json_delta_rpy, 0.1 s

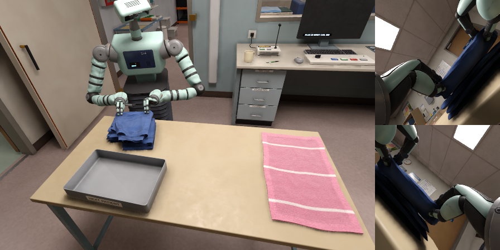R 532 -84 65, 92 7 -40, 39 14 91, 2, tips 14 27 105, 18 41 105, 3 42 107. L 533 56 66, 92 -8 -39, -38 16 -91, 0, tips 13 -28 104, 18 -40 105, 3 -40 106. Base. Camera 1455 242 653, -80 3 -60, 7 100 -5

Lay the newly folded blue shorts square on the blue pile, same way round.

{"right": {"position": {"x": 1.3, "y": 0.5, "z": -1.0}, "grip": 0.00}, "left": {"position": {"x": 1.7, "y": -0.6, "z": 0.2}}}
